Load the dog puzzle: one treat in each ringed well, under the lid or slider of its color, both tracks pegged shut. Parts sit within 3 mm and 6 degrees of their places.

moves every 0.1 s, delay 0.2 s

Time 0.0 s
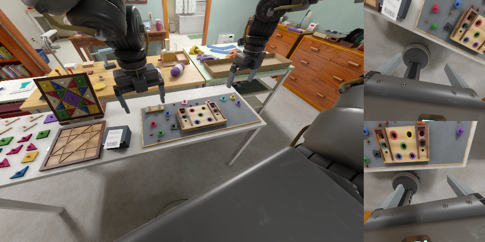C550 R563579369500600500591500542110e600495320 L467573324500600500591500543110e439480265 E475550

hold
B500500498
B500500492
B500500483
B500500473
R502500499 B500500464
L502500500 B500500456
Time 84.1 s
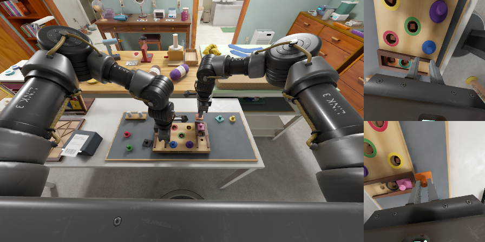C554 R523635359499600500500500600016e569542327 L478635320500600500500500400026e427538327 E501553

R459495458 L458500511
R457500456 L458500511
R456500456 L458500512
R457500456 L458500511
R457500456e460495495 L458500511
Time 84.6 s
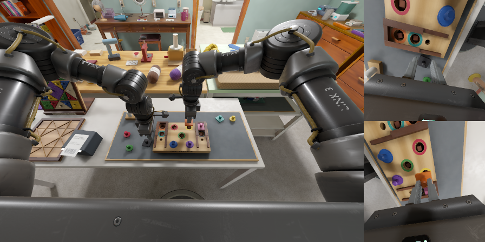C554 R505628341500600500500500600016e561535326 L458635325500600500500500400033e407536323 E501553

R458500456e457489492 L458500511
R458502456e455493490 L459501511
R458505456 L458503510
R460509459 L459505511
R465512465 L460507511e473502483
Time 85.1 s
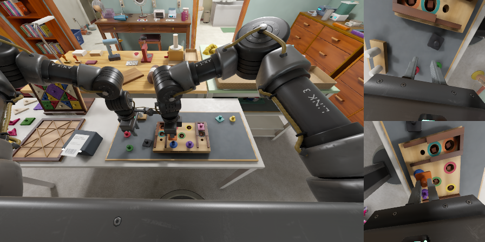C554 R485629319500600500500500600016e542534323 L438635330500600500500500400033e388536316 E501553

R473515472 L464509510
R482516481500500500500 L473509508
R491513489 L484508505
R496508496 L493506502
R499504500 L498504500
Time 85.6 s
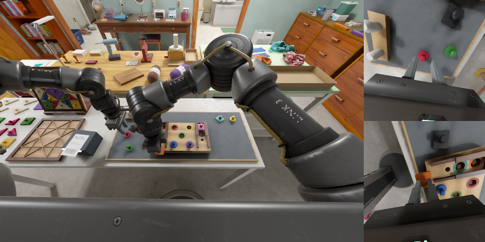C554 R471635305500600500500500600016e526540319 L421639335500600500500500400033e376538308 E501553

hold
R501500500
hold
hold
R500506500 L500508500
R500511500 L500515500
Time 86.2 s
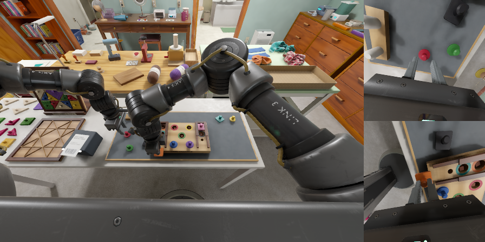C554 R470637305500600500500500600016e524541318 L420641335500600500500500400033e375540308 E501553

R500512500 L500519500
R500508500 L500516500
R500504503 L500511500
R501502507 L500507500500500500477
R501500514
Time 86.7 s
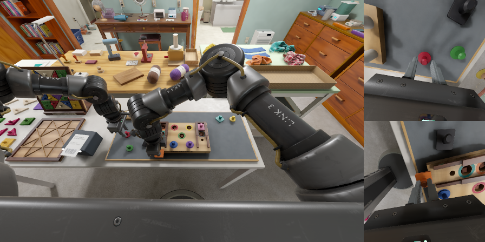C554 R470641305500600500500500600016e523544318 L420647335500600500500500400033e376544309 E501553

R501500519
R500500525
R500500529
R500500530 L500500500500500500493
R500500530e502497501
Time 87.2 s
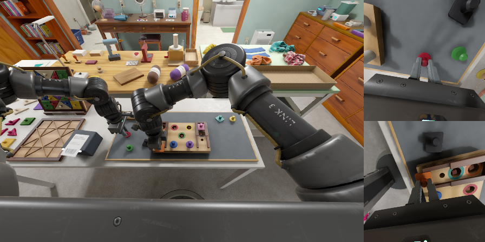C554 R470641313500600500500500600016e524545319 L419648335500600500500500400016e376545309 E501553

R500500530e500497500
R500500531e498497499
R500500530
R500500530
R501500531
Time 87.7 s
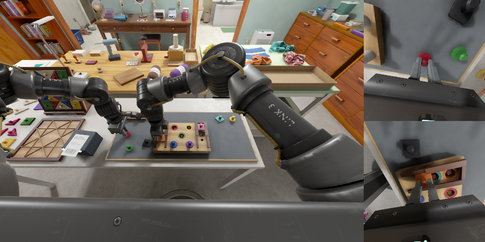C554 R470641328500600500500500600016e525544319 L419648335500600500500500400016e376545309 E501553

R500500529
R500500525
R500500520
R501500513
R500500508
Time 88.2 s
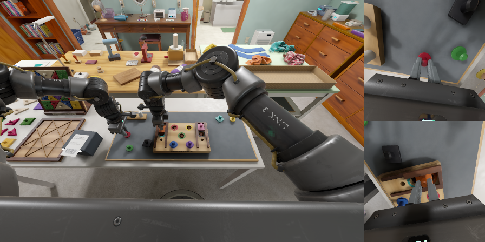C554 R470641341500600500500500600016e521546317 L419648335500600500500500400016e376545309 E501553

hold
hold
hold
R501500500500501500510
hold
hold
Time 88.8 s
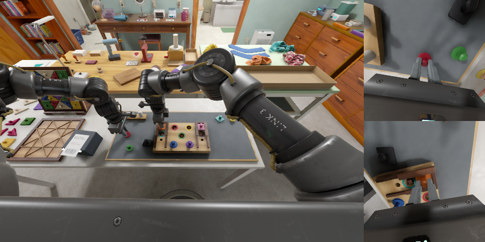C554 R470641344500600500500500600016e520546317 L419648335500600500500500400016e376545309 E501553

hold
R500495500 L501497500
R499486500 L501491500
R508482502 L503481500
R524485504 L507472501e502479499
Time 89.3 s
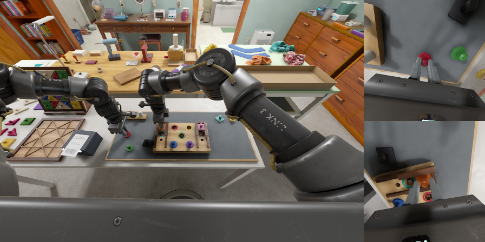C554 R470641344500600500501500600026e520546317 L419648335500600500500500400016e376545309 E501553

R541491507500500501507 L514469501
R552495509 L523471503
R557497510 L530476504
R557499510 L532481505
R556499510 L534486504
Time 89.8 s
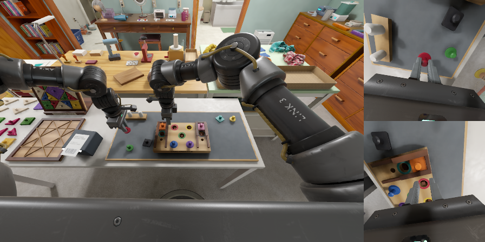C554 R483635347499600500501500600029e535540322 L424636336500600500500500400016e378537310 E501553

R556500510 L535489504
R557500510500499499500e546491502 L537492504
R557500510 L538495505
R556500510 L538498505e532495514
R556500510 L537499505
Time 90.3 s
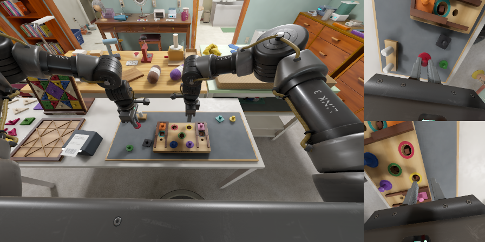C554 R511634352499600500500500600033e560537326 L441629338500600500500500400016e391533316 E501553

R556500510 L536500505
R557500510 L537500505
R556500510 L537500504
R555500510 L538499504
R555501510 L537500505
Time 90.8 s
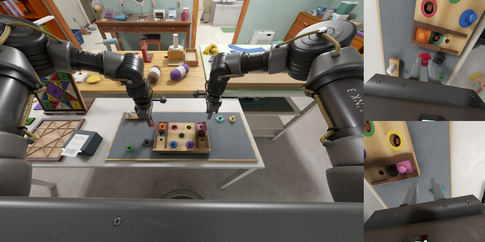C554 R538635357500600500500500600033e581535324 L459629341500600500500500400016e407532323 E501553

R555502510 L537502505
R554505509 L537505505
R550508508 L536509504e536505504
R540510506e521513493 L531511504e532507503
R528511505e516516495 L523513503
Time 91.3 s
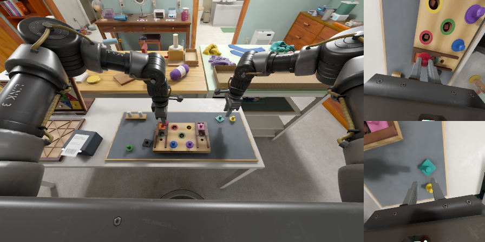C554 R564635362500600500500500600033e598536319 L477630343500600500500500400016e424535327 E501553

R516510503e509516498 L514511502501499499500
R507507502 L506509501
R502503501
hold
hold
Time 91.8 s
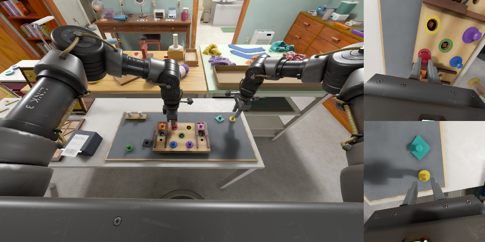C554 R577640364500600500500500600033e605542317 L487635344500600500501500400016e434539328 E501553

hold
L500507500
L499513500
L499514499
L500510500500500501500
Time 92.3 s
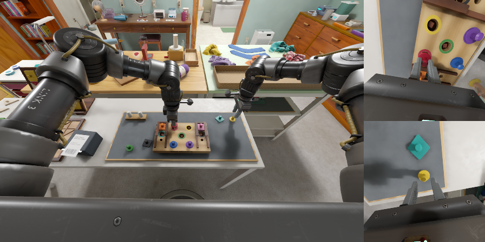C554 R577641364500600500500500600033e605542317 L487637344500600500501500400016e434540328 E501553

L500507500
L500506499
L500504499
L500504500
hold
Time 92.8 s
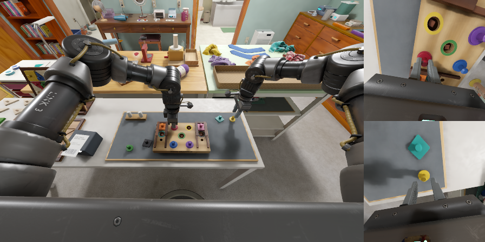C554 R577641364500600500500500600033e605542317 L487642344499600500501500400016e435543328 E501553

hold
L500501500500500500510
L500501500500500500509
hold
hold
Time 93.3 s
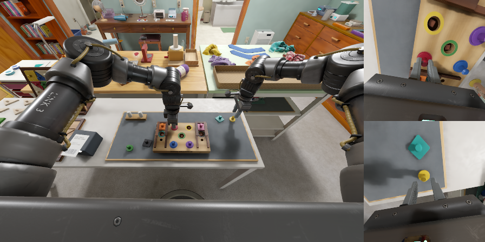C554 R577641364500600500500500600033e605542317 L487642344500600500500500400023e436544328 E501553

L500498500
L500490500
L498482499500501499500
L486481492500503499500
L472486483500504500507
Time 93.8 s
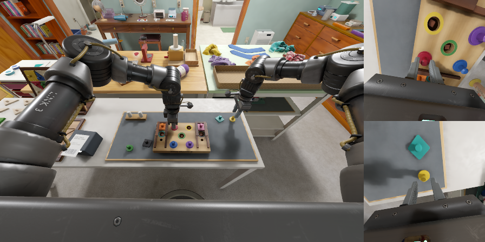C554 R577641364500600500500500600033e605542317 L487641344500600500500500400025e436543328 E501553

L458491476500505500500e459486495
L452495473500506500500e454488493
L448499470499506500500
L449502470499506500500
L454507473499506500500
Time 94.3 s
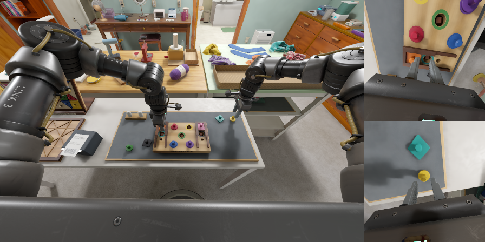C554 R577640364500600500500500600033e605542317 L471635335500600501492501400025e420536326 E501553

L460510477500506501500
L471512483500506501500
L482512489500505500500
L491510494499503500500
L496506498
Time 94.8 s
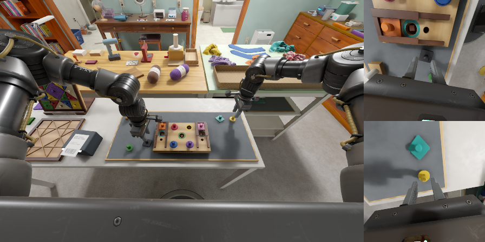C554 R577640364500600500500500600033e605542317 L452638324500600501483501402032e400538322 E501553

L499502500
hold
hold
L500508500
L500516500
L500519500
